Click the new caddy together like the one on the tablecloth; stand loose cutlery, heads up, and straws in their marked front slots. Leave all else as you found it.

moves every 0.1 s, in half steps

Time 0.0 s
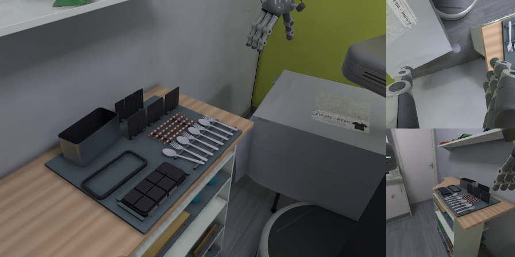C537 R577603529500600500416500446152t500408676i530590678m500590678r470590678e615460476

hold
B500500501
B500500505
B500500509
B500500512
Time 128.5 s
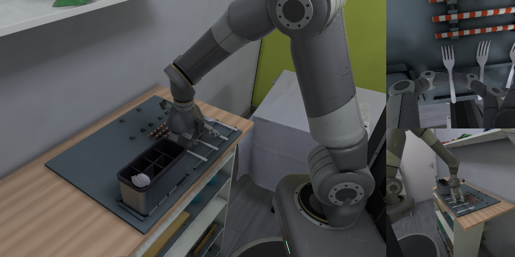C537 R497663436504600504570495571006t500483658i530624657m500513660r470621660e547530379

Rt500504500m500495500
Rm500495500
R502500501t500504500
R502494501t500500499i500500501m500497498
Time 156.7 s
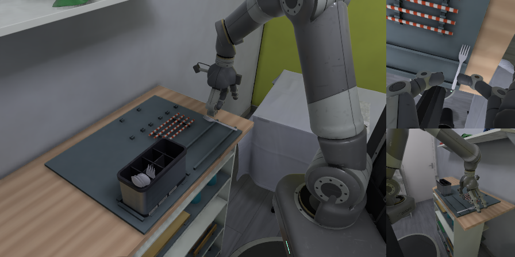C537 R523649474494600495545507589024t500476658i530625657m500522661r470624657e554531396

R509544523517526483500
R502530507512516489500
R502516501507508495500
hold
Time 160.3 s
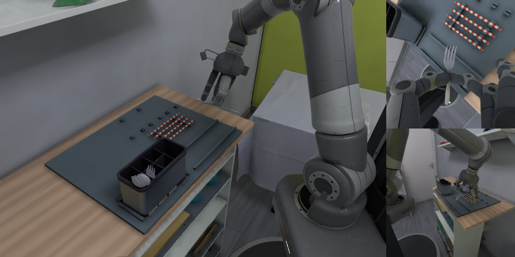C537 R520635463468587463495537593000t500486658i530600675m500507661r470599675e561531403

R469464422493480528500
R466468416494480529500
R464470412494480529500
R464472410493480528500
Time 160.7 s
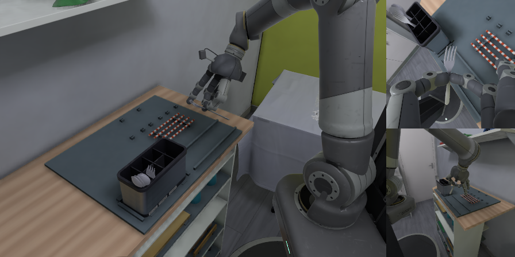C537 R511628444456577454472537589000t500486658i530600675m500507661r470599675e567527394

R464472410493480528500
R462474411493482528500
R462474411494480526500
R464474412494480526500
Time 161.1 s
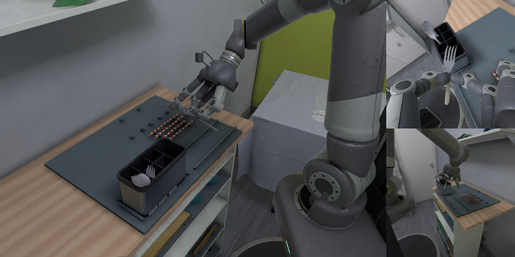C537 R503621423450565443452533581000t500486658i530600675m500507661r470599675e572525386

R462474414493480528500
R461476415493480528500
R460480417494480529500
R457484420499482533500
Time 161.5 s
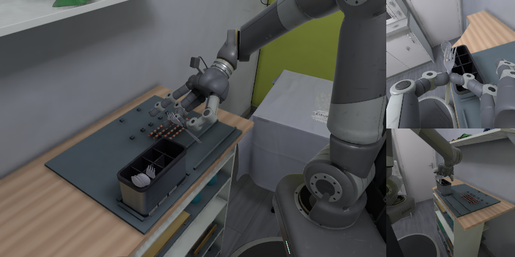C537 R494616404446551433433523571000t500486658i530600675m500507661r470599675e574524382

R454488425502482538500t500504498m500490493
R451492431507482542500
R449498436507482545500
R451506443508484543500
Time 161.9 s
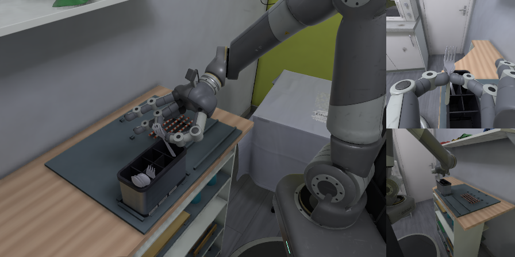C537 R483614389442536427421495561000t500486658i530600675m500507661r470599675e572524382

R455514454508486540500
R469528472505490528500
R483544489503496513500
R492554501501498506500
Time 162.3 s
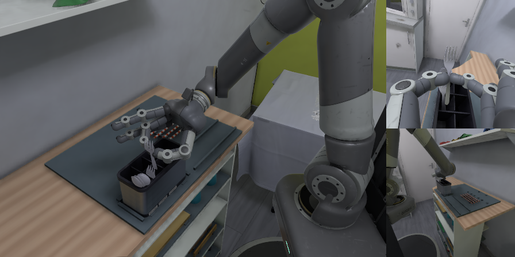C537 R477621383441529424419479555000t500486658i530600675m500507661r470599675e564526387

R496560507
R499556510
R501544508
R501530506
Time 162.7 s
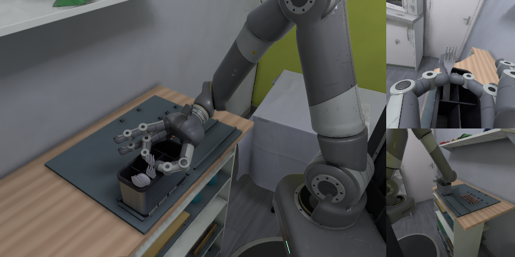C537 R477632385441528424419478555000t500486658i530600675m500507661r470599675e555531395

R500518503
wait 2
R500500500
hold
Rt500503499m500492495
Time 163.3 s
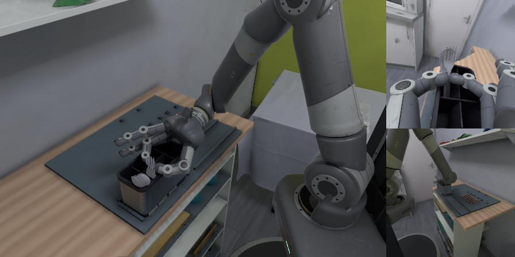C537 R477634385441528424419478555000t500486658i530600675m500507661r470599675e553532397

R502500501t500501500m500497499
R503498505t500499500m500501500
R507494511503502497500t500498500m500502500
R514488517507502495500t500496500m500504500
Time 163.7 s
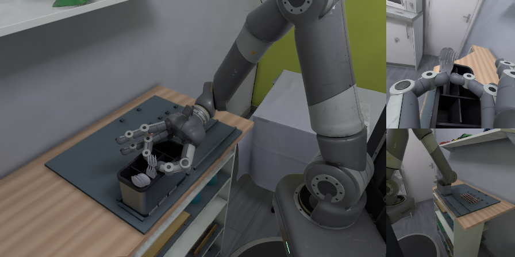C537 R478633387441530425419479555000t500485658i530600675m500508661r470599675e554531396

R524482533512502492500t500492500i500507496m500511500r500507496
R526478553517504486500t500489500i500514491m500514499r500514491
R523476572527506481500t500493500i500519487m500511499r500519487
R516478584533508476500t500497500i500517488r500517487
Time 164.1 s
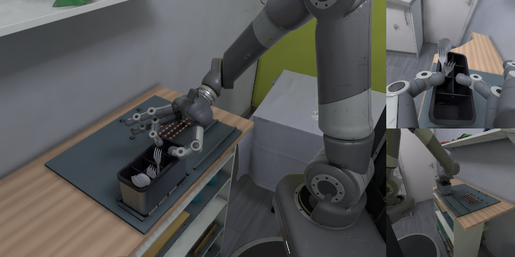C537 R483629401443549434419480555022t500476658i530614665m500521660r470614666e563527390

R511482590536508473500i500512490m500502500r500512490
R507488595536508473500i500507494r500508494
R504496592537508474500
R502506588537508474500i500505496
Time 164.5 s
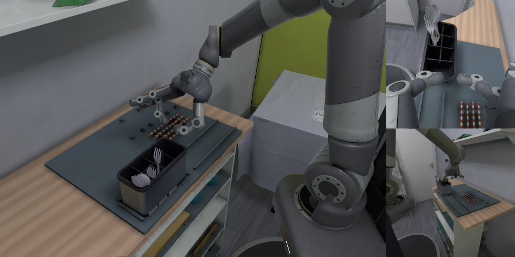C537 R485628422452575455419481555023t500476658i530620661m500522660r470625657e568525385

R502520582537508474500
R501536579535508474500
R500550575532508477500
R498560571534508479500
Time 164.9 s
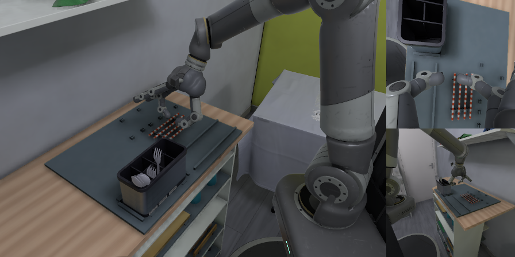C537 R486637440465591478419483556023t500476658i530625657m500522660r470624657e564526386

R498566568535508477500
R496568564533506476500
R496568551531506479500
R497564534528506482500
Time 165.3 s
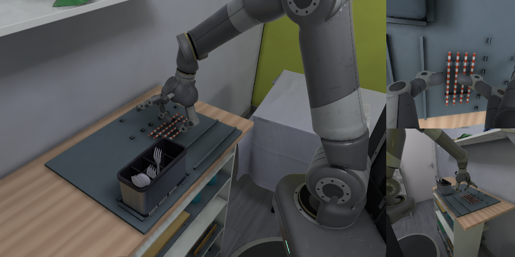C537 R486651453481598501419483556023t500476658i530625657m500522660r470624657e555529389

R499548517522504487500
R498532506514502493500
R500516500
R500506497503500497500
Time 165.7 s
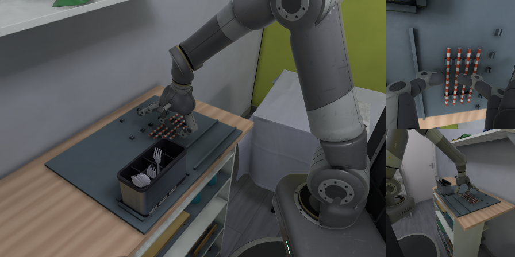C537 R486657455486598510419483556023t500476658i530625657m500522660r470624657e549531389

R500502497501500498500r500500499
hold
R500502500t500504500m500496500r500501499
R502514501t500505500m500495500
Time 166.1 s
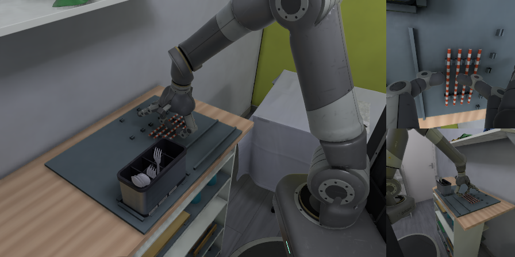C537 R486658455486598510419483556020t500477658i530625657m500521660r470625656e549531389

R503526503m500495500
R502528501t500504500m500495500
R500522500t500503500m500495500
R501514498t500503500m500495500
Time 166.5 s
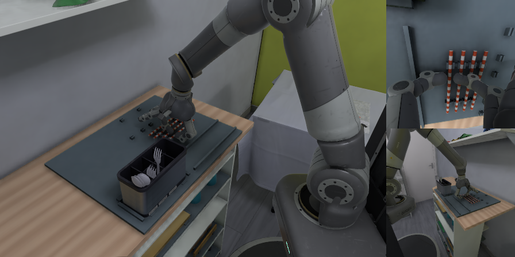C537 R486663455486599510419483556010t500482658i530625657m500515660r470625657e547533391

R501508498t500504500m500495500
Rt500504500m500495500
R500500500t500504500m500495500
Rt500504500m500495500
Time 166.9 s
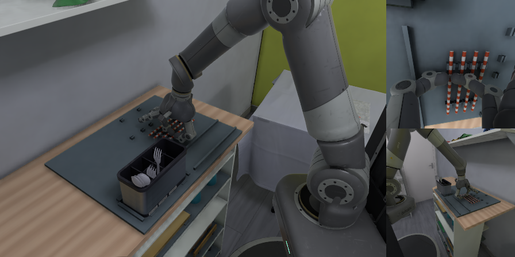C537 R486664455486599510419483556001t500486658i530625657m500510661r470625657e546533391

Rt500504500m500500499
R500494500t500505499m500501499
R500484500t500501499i500499501m500496498r500499501
R500466500t500501498i500496504m500492497r500494505
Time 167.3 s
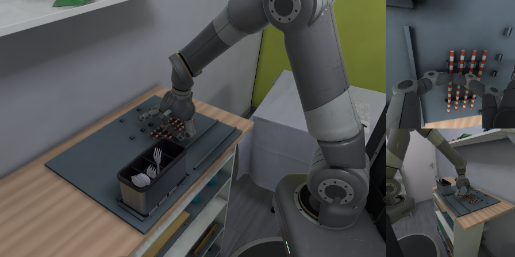C537 R486661455486599510419483556000t500488659i530625657m500510661r470625657e547532391

R500454500t500501498i500493506m500491496r500493506
R500468500t500503497i500492507m500491496r500493506
Rt500505497i500491507r500492506
Ri500493505r500492506
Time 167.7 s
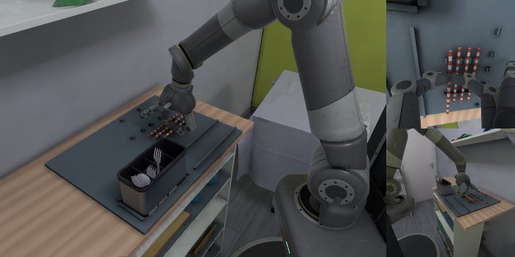C537 R486656455486599510419483556000t500486658i530614666m500508661r470615664e550531389

Ri500494504r500492506
R501496498499500502500i500494504m500492495r500492505
R503484497492500506500i500493504r500492505
R505466497483498511500i500493504r500492505
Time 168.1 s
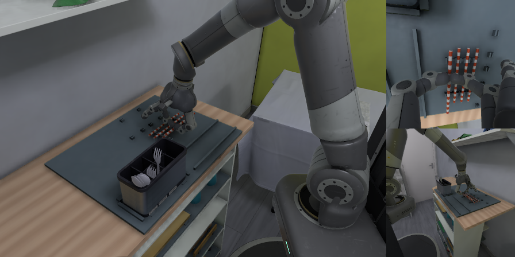C537 R486653455483598506419483557000t500486659i530606671m500508661r470606671e552530389

R509444492472494518500t500506496i500494503r500492504
R513428487461494525500i500494503r500494503
R515420479456494528500
R514424470456492528500i500494503r500496502
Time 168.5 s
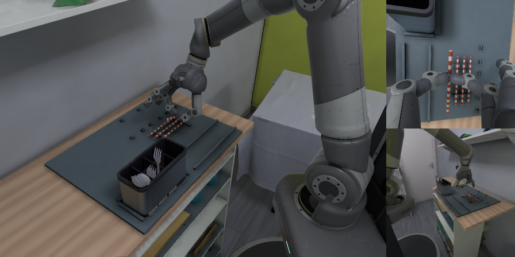C537 R489637450466591477420484558000t500486658i530600674m500508661r470599674e560528392

R515426458458492528500
R518428444461494525500
R520434433464496522500i500497501r500497501
R520440423466494519500
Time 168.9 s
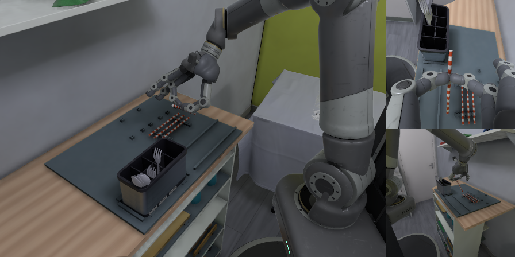C537 R493622437452574453420485558000t500486658i530595676m500508661r470595676e566527391

R520444417466494519500
R519446414465494520500
R517450415465494520500
R507456417466494519500
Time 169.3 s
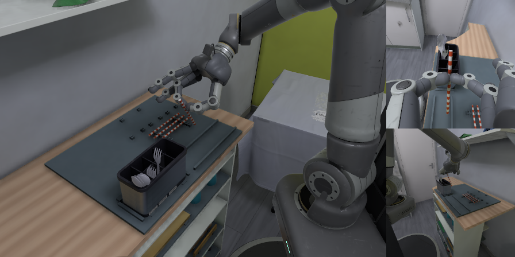C537 R496610418445553436420487559000t500486658i530594676m500508661r470594676e573525386

R491466417467494517500
R474476416470494517500
R456486416472494515500
R446498424474494512500
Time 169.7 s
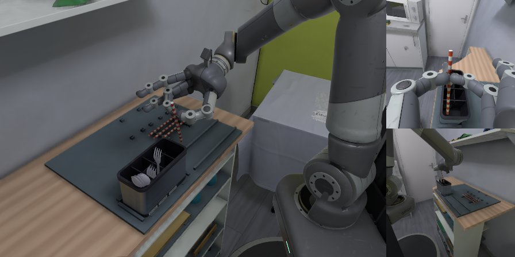C537 R489604399442531424419490558000t500486658i530594676m500508661r470594676e573524384

R451516443481496510500
R465534463486498507500
R482550485492500504500
R493562499
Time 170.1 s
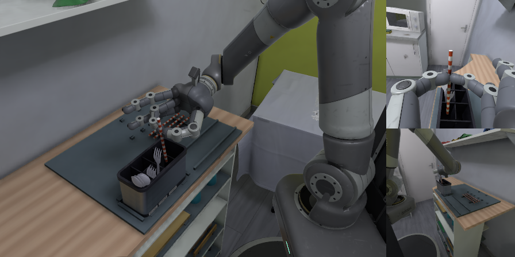C537 R482613392442522421418491557000t500486658i530594676m500508661r470594676e564527390

R499566507
R501566508
R501558508
R501546506e480518536
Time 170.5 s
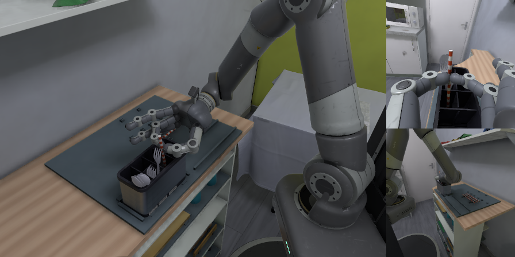C537 R482626394442521421419492557000t500486658i530594676m500508661r470594676e556532399

R500532503
R500520503
hold
hold
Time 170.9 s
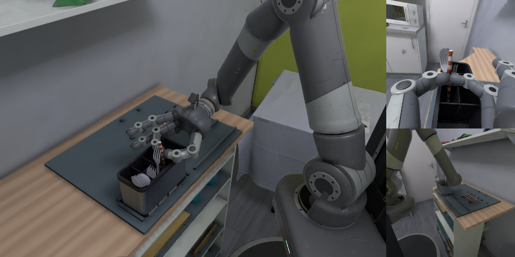C537 R482630395442522421419491557000t500486658i530594676m500508661r470594676e554534404

hold
hold
R502500501t500504497m500494497
R505500504t500501499m500498499
R508496509504500498500t500499500m500501500
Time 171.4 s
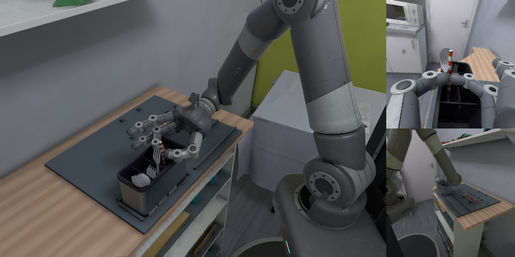C537 R483630395442522421419491557000t500486658i530594676m500508661r470594676e554533403

R513490519508500496500t500498500m500502500
R519484537515502492500t500496500m500504500
R519482552522504487500t500492500i500509496m500509500r500509496
R511482561530504483500t500490500i500519490m500512500r500519490
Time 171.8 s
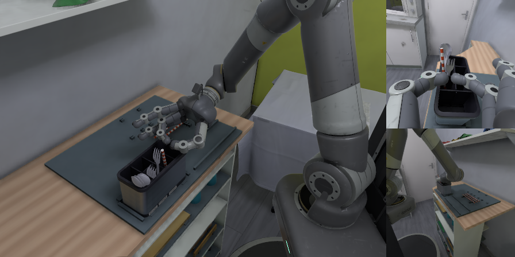C537 R486628403443534426419490558006t500483658i530596676m500512661r470596676e560530398

R499486570538506477500t500493500i500523486r500520489
R489490572540508474500i500519487r500516489
R487496572542508475500i500512491r500511492
R487504572542506475500i500508494r500505496
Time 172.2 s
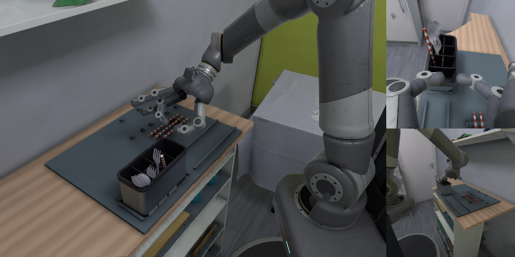C537 R485626419448564443420488559022t500476658i530620661m500522661r470615665e565527390

R487512572542506475500i500504496
R488526573540508477500i500502498r500505496
R490538575538506477500i500503497r500505495
R490552575538506477500i500503497r500505496
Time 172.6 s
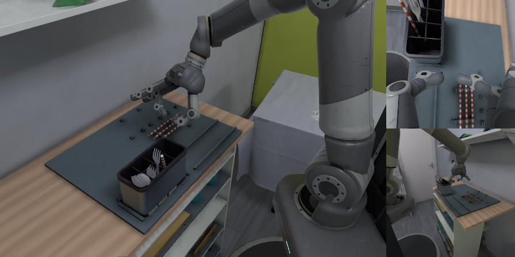C537 R483632436460586467420486558023t500475658i530621660m500522661r470621661e563527389

R490562575536506478500i500505496r500505496
R493564570536504478500
R493566567536504478500i500504496r500503497
R493566552532504480500i500501499
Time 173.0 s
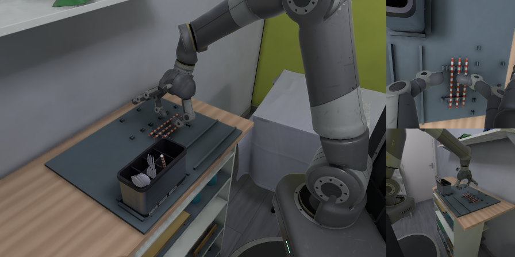C537 R482646453475597492420484557023t500475658i530625657m500522661r470625657e554530392

R493562536530504483500
R497548519523504485500
R499532504515502492500
R500518500508500496500
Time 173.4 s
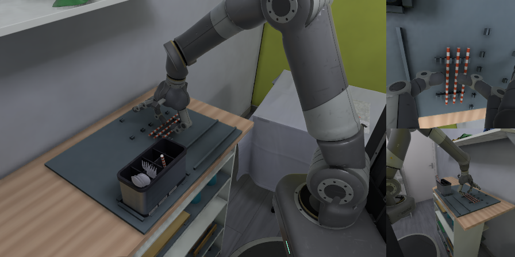C537 R481656459485598509420482557023t500476658i530625657m500522661r470625657e546533391

hold
hold
hold
R501516498t500505499m500495499
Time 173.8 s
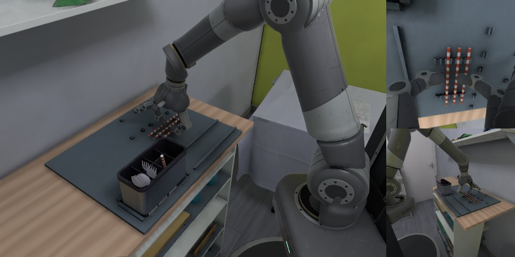C537 R481657459485598510419482556023t500476658i530625657m500522661r470625657e546533391

R501530498m500494499
R500530500t500505500
R500522500t500504500m500495500
R501514498t500503500m500495500
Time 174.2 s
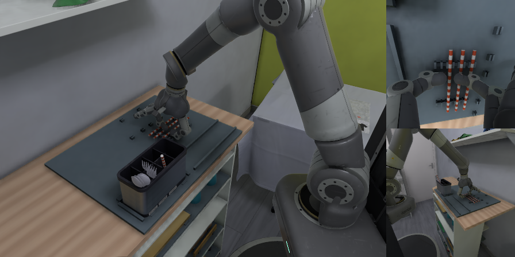C537 R481663459485598510419482556012t500480658i530625657m500516660r470625657e543535393

R500508500t500503500m500495500
Rt500504500m500495500
R500500500t500504500m500495500
Rt500505499m500495500
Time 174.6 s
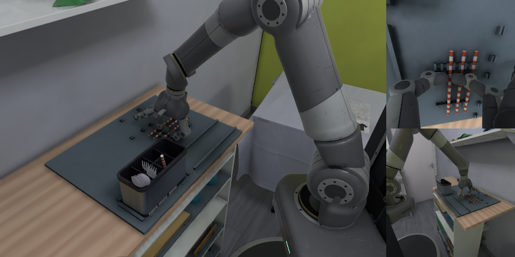C537 R481664459485598510419482556003t500484658i530625657m500510660r470625657e543535393

Rt500505500m500499500
R501492498t500505500m500501500
R501482498t500499500m500498499
R500466500t500500498i500498502m500495497r500498502
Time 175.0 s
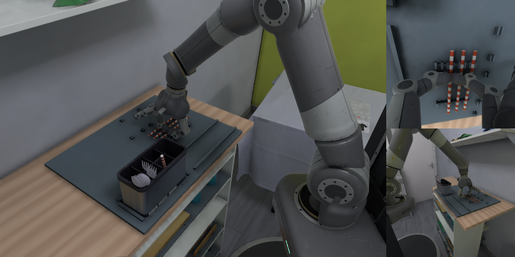C537 R481662459485598510419482557000t500488659i530625657m500511661r470625657e544534392

R499456502t500501498i500494505m500492496r500493506
R500470500t500503497i500493506
R500490500t500504497i500493506m500493496r500492506
Rt500505497i500492506m500492496r500492506
